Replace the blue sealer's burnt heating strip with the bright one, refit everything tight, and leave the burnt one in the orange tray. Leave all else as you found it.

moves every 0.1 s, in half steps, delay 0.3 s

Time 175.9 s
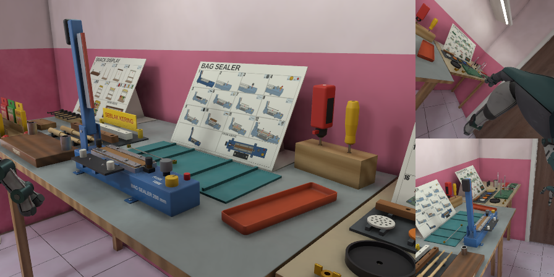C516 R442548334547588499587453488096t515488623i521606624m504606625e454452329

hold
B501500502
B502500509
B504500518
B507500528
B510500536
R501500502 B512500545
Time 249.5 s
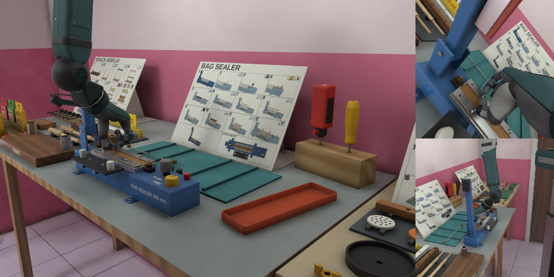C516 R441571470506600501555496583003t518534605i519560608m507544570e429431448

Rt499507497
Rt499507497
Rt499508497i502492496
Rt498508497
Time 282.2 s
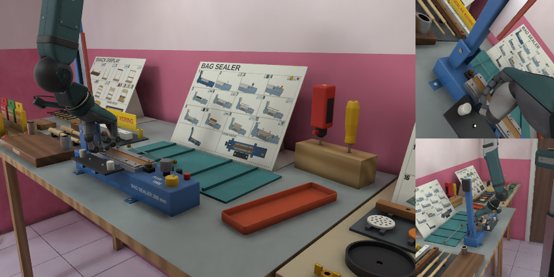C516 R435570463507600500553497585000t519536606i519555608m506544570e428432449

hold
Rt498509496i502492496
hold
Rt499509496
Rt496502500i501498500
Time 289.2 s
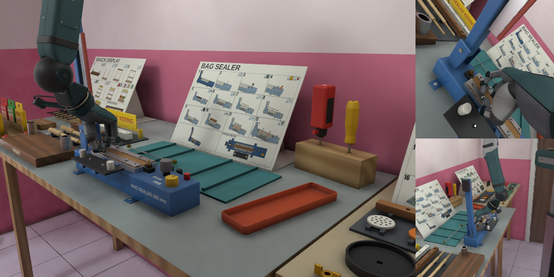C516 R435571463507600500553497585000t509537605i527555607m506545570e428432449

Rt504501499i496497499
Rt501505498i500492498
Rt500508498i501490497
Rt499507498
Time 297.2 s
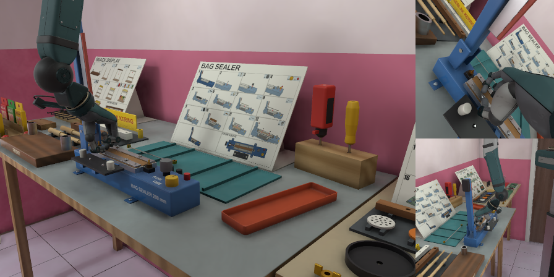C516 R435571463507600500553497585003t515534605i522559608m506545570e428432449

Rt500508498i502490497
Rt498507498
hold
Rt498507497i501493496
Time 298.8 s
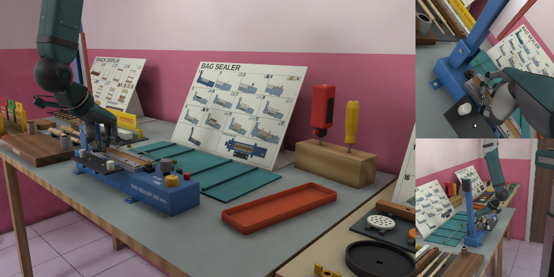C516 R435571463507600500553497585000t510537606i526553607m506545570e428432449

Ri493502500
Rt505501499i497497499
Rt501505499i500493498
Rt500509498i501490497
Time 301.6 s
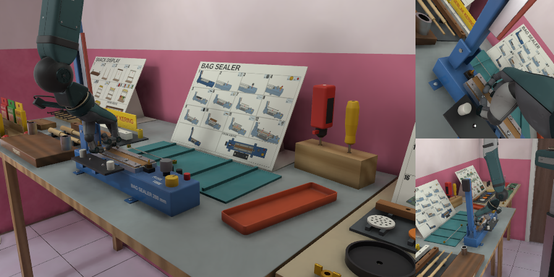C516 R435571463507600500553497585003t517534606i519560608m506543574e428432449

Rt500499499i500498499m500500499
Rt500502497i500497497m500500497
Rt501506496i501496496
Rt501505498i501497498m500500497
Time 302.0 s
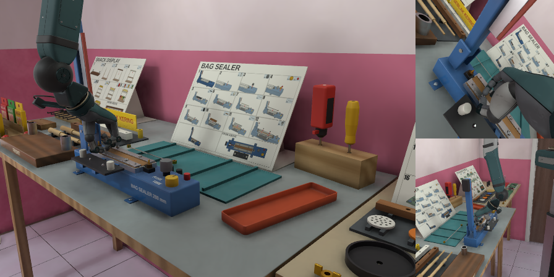C516 R435570463507600500553497585000t517535607i519555609m506543575e428432449

Ri501496499m500500497
Ri501495498m500500497
Rt501505498m500500497
Rm500500497
hold
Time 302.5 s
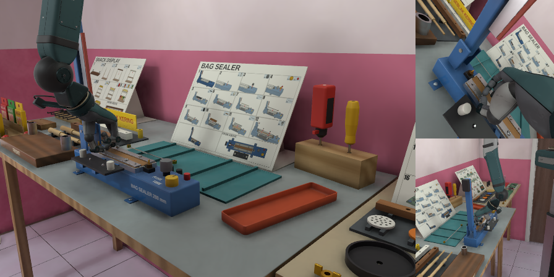C516 R435570463507600500553497585000t518536606i519555608m506544570e428432449

Rm500500497
hold
Rm500500497
hold
hold
Ri501494497m500501499
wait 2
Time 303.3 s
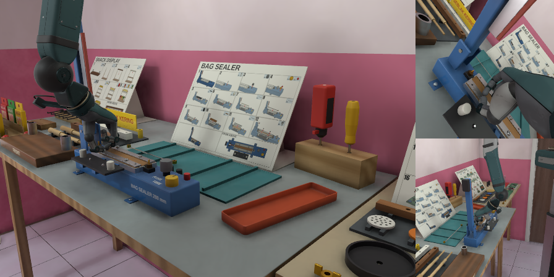C516 R435570463507600500553497585000t518536606i519555608m506544564e428432449

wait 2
Rt500503498i500498498m500500501
Rt500498500i500504500m500500502
Rt500497500i500505500m500500503
Rt501497500m500500503
Rt502498500i499502500m500500503
hold
Ri499499500
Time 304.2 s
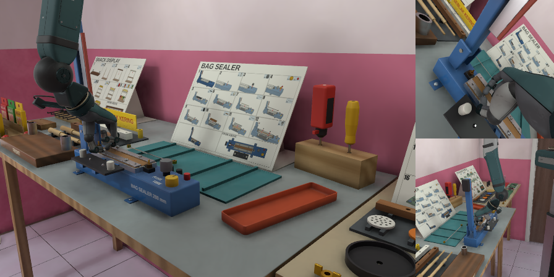C516 R435571463507600499553497585002t518534606i519559607m506545565e428432449

Rt500503499i500496499m500500501
Rt500506498i501492498
Rt500509497i502490497m500500501
Rt499507498m500500501
Ri501493497
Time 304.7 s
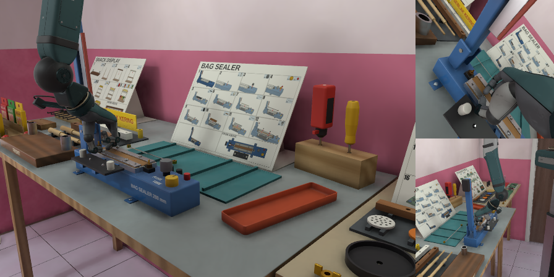C516 R435571463507600500553497585001t519534605i518558607m506544568e428432449

Rt498508497i501493497m500500501
Rt498508497
hold
Rt498509497i502492496
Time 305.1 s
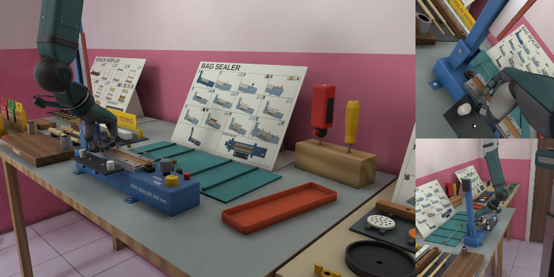C516 R435570463507600500553497585000t519536606i519555608m506544569e428432449

hold
Rt498509497
Ri501491496m500500501
Rt496501499i504498499
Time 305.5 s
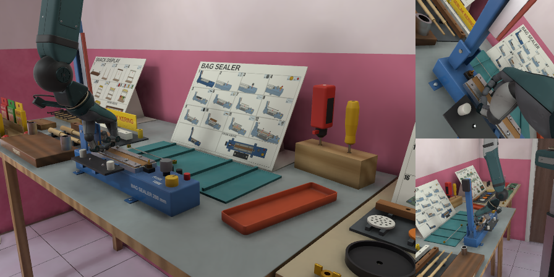C516 R435570463507600500553497585000t517537606i520555608m506544569e428431449

Rt494499500i504501500
Rt495498500i502503500
Rt499497500i501504501
Rt505497500i496504500
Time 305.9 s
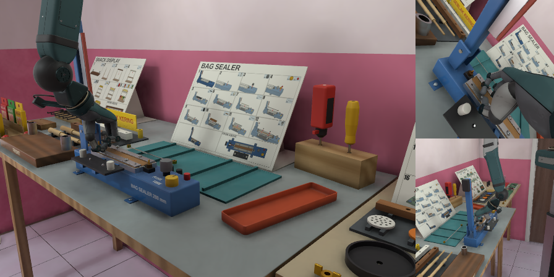C516 R435570463507600500553497585000t513538606i525553608m506544570e428431449

Rt509497500i492504500
Rt509498500i492503500
Rt506500499i496499499
Rt502504498i499494498
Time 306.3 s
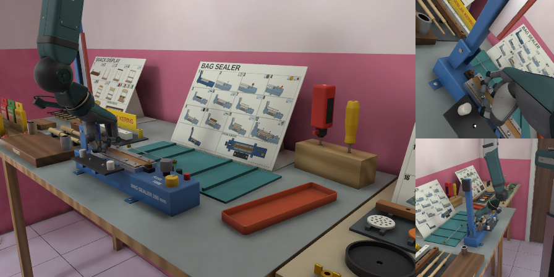C516 R435571463507600500553497585000t511535606i526557608m506544570e428432449

Rt501508497i501490497
Rt498508498i501491497
hold
Rt498508497i501493497
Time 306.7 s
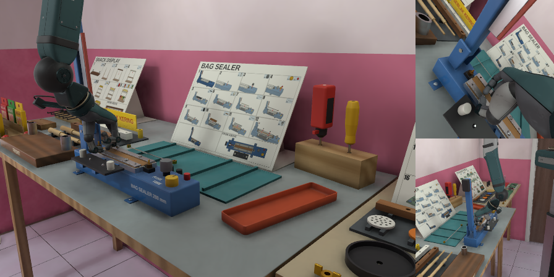C516 R435571463507600500553497585000t519535605i519556607m506544570e428432449

Ri502492497
Rt498508497
hold
Rt498509497i502492496
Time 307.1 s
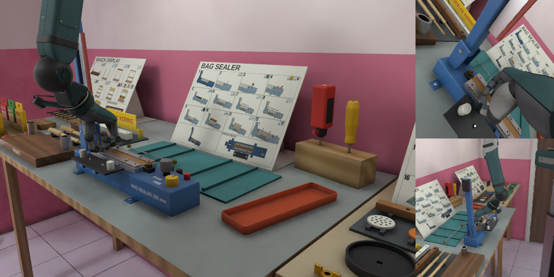C516 R435570463507600500553497585000t518536606i519555608m506544570e428431449

hold
Rt499509497i500492496
Rt496502499i501498499
Rt495500499i502500499
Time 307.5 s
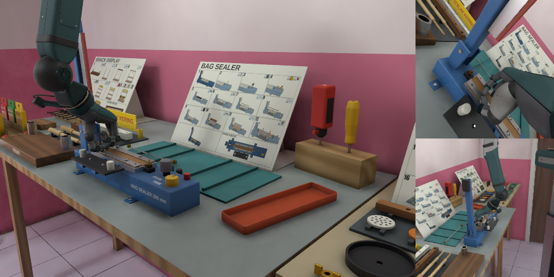C516 R435570463507600500553496585000t516537606i521555609m506544570e428431449

Rt494498499i503502499
Rt498498500
Rt503497500i499505501
Rt508497500i494505500
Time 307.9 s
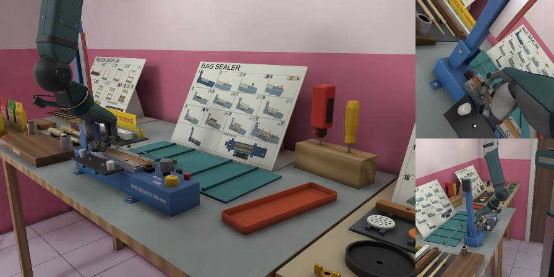C516 R435570463507600500553497585000t511538606i525553607m506544570e428432449

Rt510497500i492504500
Rt508499500i494501500
Rt504503499i498496499
Rt501507498i500491498
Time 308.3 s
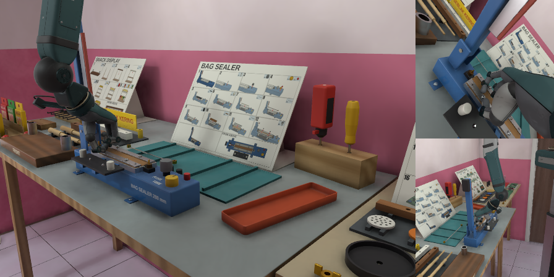C516 R435571463507600500553497585001t512535606i524558608m506544570e428432449

Rt500509497i501490497
Rt498507498i501492498
hold
Rt498508497i502493497
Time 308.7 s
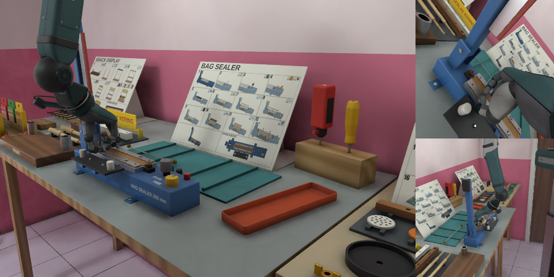C516 R435571463507600500553497585000t520536605i519556607m506544570e428432449

Rt498508496i502492496
Rt498508496
Rt498509496i501492496
Rt498509497
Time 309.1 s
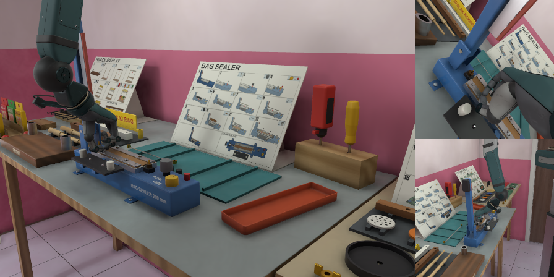C516 R435570464507600500553497585000t518536606i519555608m506544570e428431449

Ri501491496
Rt499509497
Rt496501499i503499499
Rt495498500i503503500
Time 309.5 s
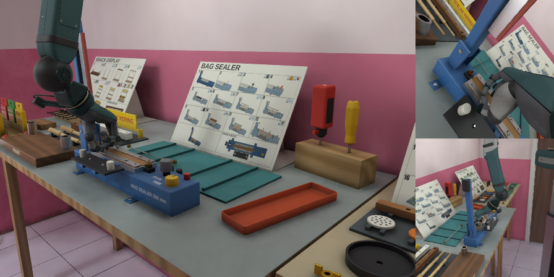C516 R435570463507600500553497585000t516537606i522555608m506544570e428431449

hold
Rt500497500i500505501
Rt506497500i495505500
Rt509497500i491504500
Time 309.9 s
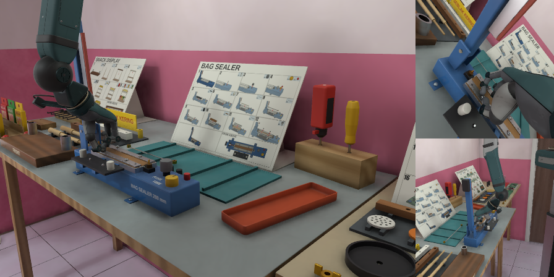C516 R435570463507600500553497585000t511538606i526553607m506544570e428432449

Rt509498500i493502500
Rt505501499i496497499
Rt502505498i500493498
Rt500509497i501490497
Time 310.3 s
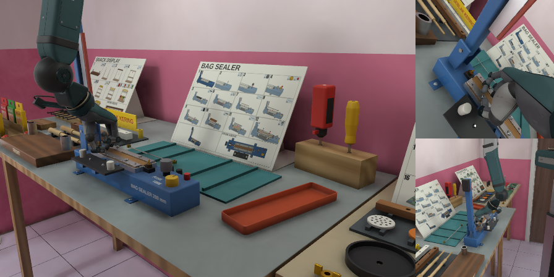C516 R435571463507600500553497585002t515534606i522559608m506544570e428432449

Rt498508498i501491497
hold
hold
Rt498508497i502492496
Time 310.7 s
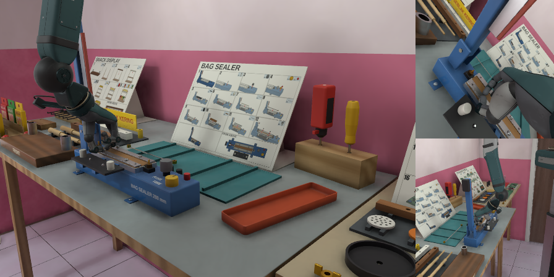C516 R435570463507600500553497585000t519536605i519555607m506544570e428432449

hold
Rt498509496i503492496
Rt498509496
Ri501492496
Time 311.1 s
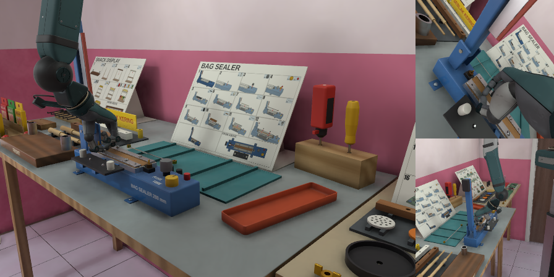C516 R435570463507600500553497585000t518536606i519555608m506544570e428431449

Rt499509497i499492496
Rt496502500i501498500
Rt495499500i503501500
Rt495498500i503503500
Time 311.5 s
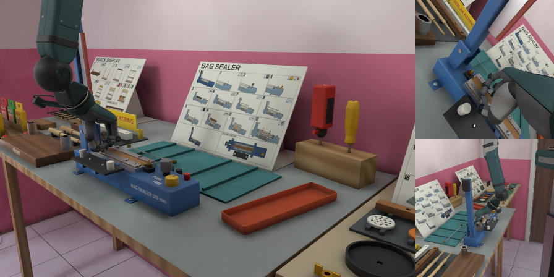C516 R435570463507600500553497585000t515537606i524554608m506544570e428431449

Rt498498500i502504500
Rt503497500i497505500
Rt509497500i493504500
Rt510497500i492503500
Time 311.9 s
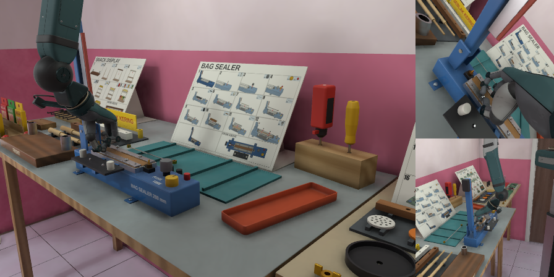C516 R435570463507600500553497585000t510537606i526554608m506544570e428432449

Rt507500499i495499499
Rt503503498i498495498
Rt501508497i501491497
Rt500509498i501490498
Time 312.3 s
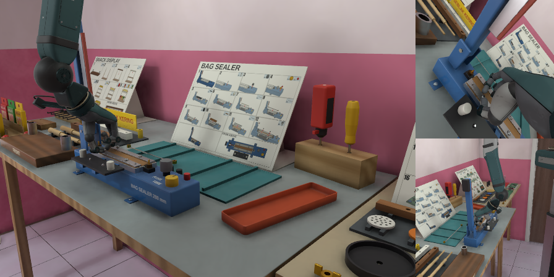C516 R435571463507600500553497585003t517534606i521560608m506544570e428432449

Rt498507498i501492498
hold
Rt498508496i502493496
Rt498508496
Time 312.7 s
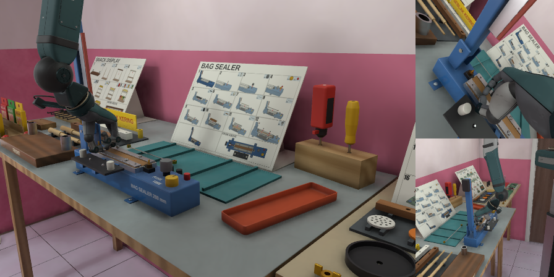C516 R435570463507600500553497585000t519536606i519555608m506544570e428431449

Rt497509496i502492496
hold
Rt498509497i501492497
Rt499509497
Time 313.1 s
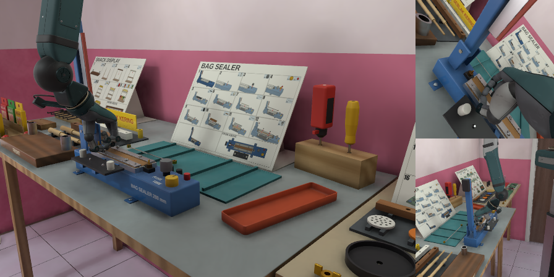C516 R435570463507600500553497585000t518536606i520555608m506544570e428431449

Ri500491496
Rt495501500i504499499
Rt493499499i504502499
Rt495498499
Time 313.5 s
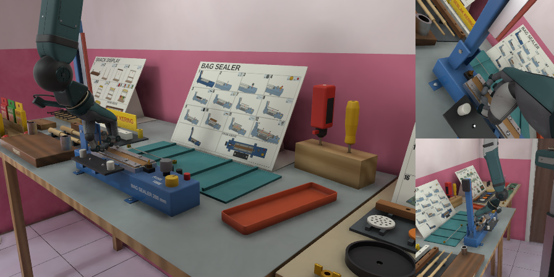C516 R435570463507600500553496585000t515537606i523554609m506544570e428431449

Rt501497500i500505501
Rt507497500i495504500
Rt510497500i492503500
Rt508499500
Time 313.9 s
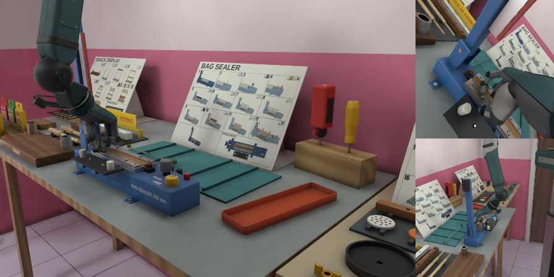C516 R435571463507600500553497585000t509537606i526555608m506544570e428432449

Rt505502499i497497499
Rt501506498i500492498
Rt500509497i501490497
Rt498507498
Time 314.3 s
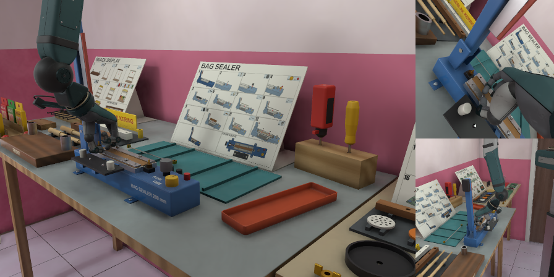C516 R435571463507600500553497585003t518533606i520559608m506544570e428432449

Ri501493497
Rt498508497i502492496
hold
Rt498508496
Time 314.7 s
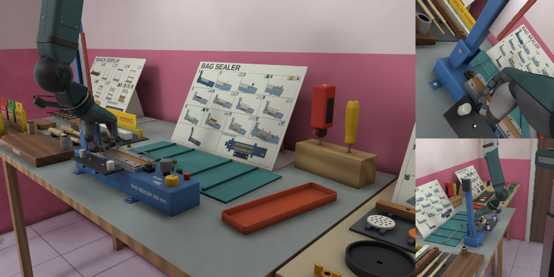C516 R435570463507600500553497585000t519536606i519555608m506544570e428432449

Rt498509496i501492496
hold
Rt498509497i501491496
hold
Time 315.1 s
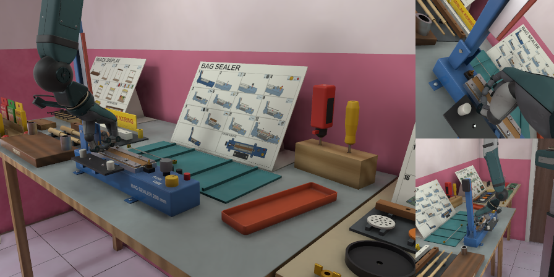C516 R435570463507600500553497585000t517536606i521555608m506544570e428431449

Rt500507498i500493497
Rt498503499i500498499
Rt495499500i502502500
Rt495498500i502503500
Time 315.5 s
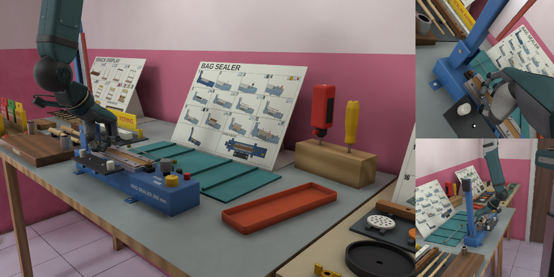C516 R435570463507600500553496585000t513537606i525553608m506544570e428431449

Rt499497500i501504500
Rt504497500i497505500
Rt508497500i494504500
Rt501500500i499500500
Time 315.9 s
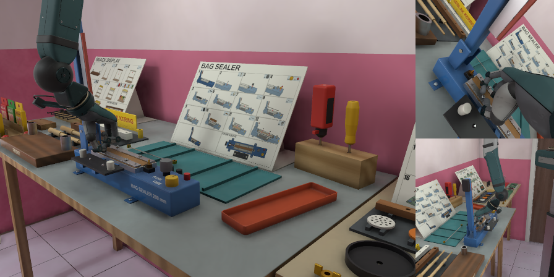C516 R435571463507600500553497585000t509537606i527555608m506544570e428432449

Rt500499500i500501500m500500501
Rt503498500i497502500m500499504
Ri495503500
Rt504504501i496495500
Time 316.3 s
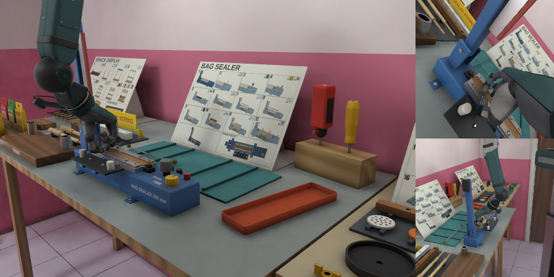C516 R435571463507600500553497585002t514534606i523558608m506544570e428432449

Ri498495500
Rt500504500i499495500
Rt500498499i500495499
Rt500500498i500498498
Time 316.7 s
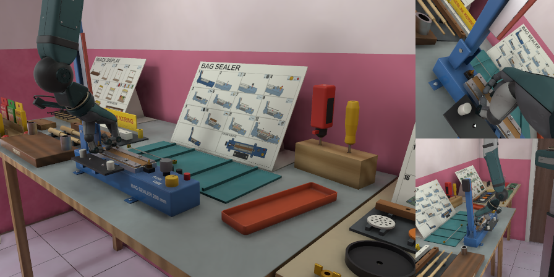C516 R435571463507600500553497585000t517535607i519557608m506543574e428432449

Rt501502498i501496498m500500498
Rt501506497i501496497m500500497
Rt501505498m500500497
Rt501505498i501495497m500500497
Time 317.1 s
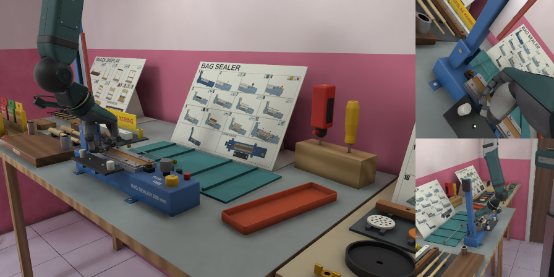C516 R435571464507600500553497585000t517535606i519555608m506543574e428432449

Rm500500497
Rm500500497
Rm500500497
hold
Rm500500497
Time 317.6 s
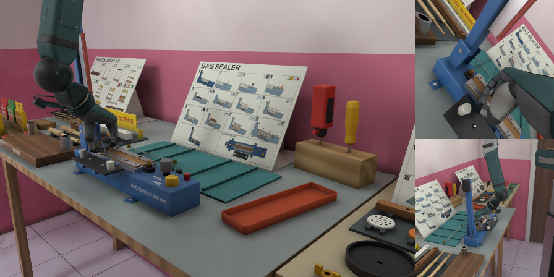C516 R435571463507600500553497585000t518536606i519555608m507543570e428432449

hold
Rm500500497
hold
hold
Ri501494497m500501499
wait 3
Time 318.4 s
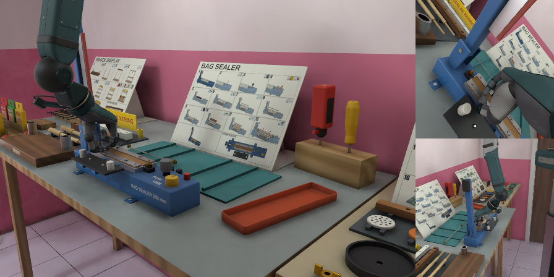C516 R435571464507600500553497585000t518536606i519555608m507544563e428432449

hold
Ri501495498m500500501
Rt500500499i500502499m500500502
Rt500497500i500505500m500500503
hold
Rt501498500m500500502
Ri499501500m500500502
hold
Rt501501500i500498500m500500502
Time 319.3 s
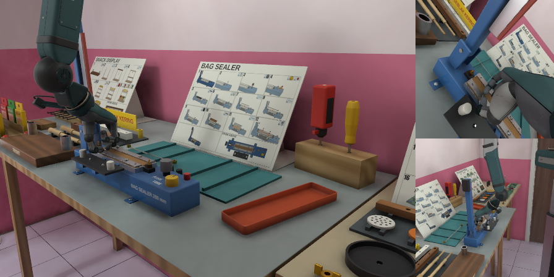C516 R435571463507600499553497585003t518533605i519559608m507544566e428432449

Rt500504499i501493499
Rt500508498i501490497
Rt499508498i502490497m500500501
hold
Rt499507497
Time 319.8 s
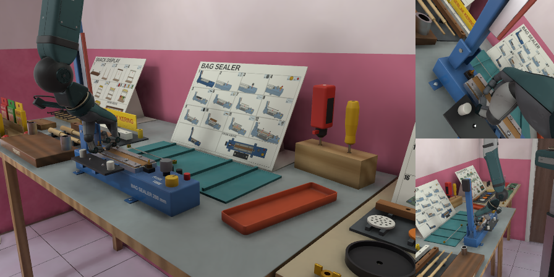C516 R435571463507600500553497585001t519534605i519558608m507544568e428432449

Rt498508497m500500501
hold
Rt498508497i501492496
Rt498509497
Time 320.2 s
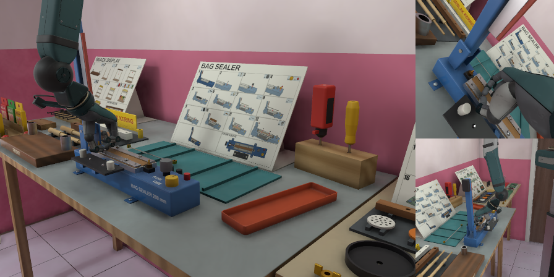C516 R435570463507600500553497585000t518536606i520555609m507544569e428431449

Ri501491496
hold
Rt497502500i502498499
Rt496499499i502501499
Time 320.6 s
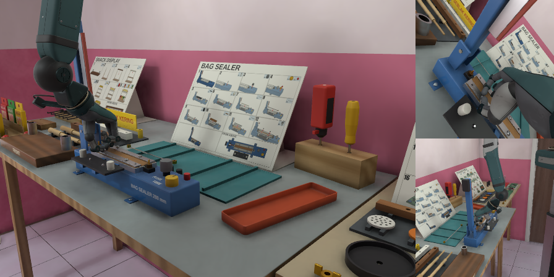C516 R435570463507600500553496585000t515537606i522555609m507544570e428431449

Rt495498499i503503499
Rt497497500i502504500
Rt502497500i498504500
Rt507497500i494504500
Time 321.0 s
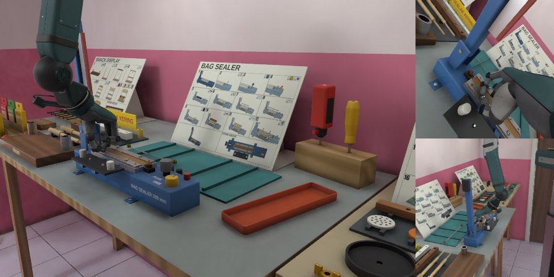C516 R435570463507600500553497585000t512538606i525553608m507544570e428431449

Rt509498500i492503500
Rt507499500i494501500
Rt504503499i497496499
Rt502507498i500491498
